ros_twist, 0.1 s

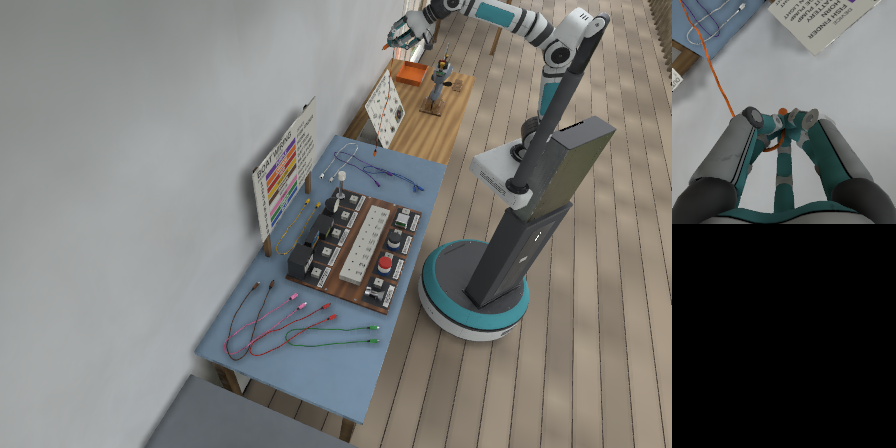R 483 480 1484, 46 56 -69, 57 41 71, 1, tips 0 -8 143, 8 -3 144, 4 7 144, -5 8 145, -9 -3 145. Base. Camera -714 1430 2196, 55 -35 -76, -49 -87 4

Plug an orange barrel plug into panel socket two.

twist: {linear: {x: -0.099, y: -0.074, z: -0.007}, angular: {x: 0.00, y: 0.00, z: 0.00}}
gripper: {position: 0.033}
thumb: {thumb_x: 0.000, thumb_y: 0.000, thumb_z: 0.000}
index: {index_x: 0.000, index_y: 0.000, index_z: 0.000}
middle: {middle_x: 0.000, middle_y: 0.000, middle_z: 0.000}
ring: {ring_x: 0.000, ring_y: 0.000, ring_z: 0.000}
little: {little_x: 0.000, little_y: 0.000, little_z: 0.000}
cmd_vel: {linear: {x: 0.000, y: 0.000}, angular: {z: 0.00}}
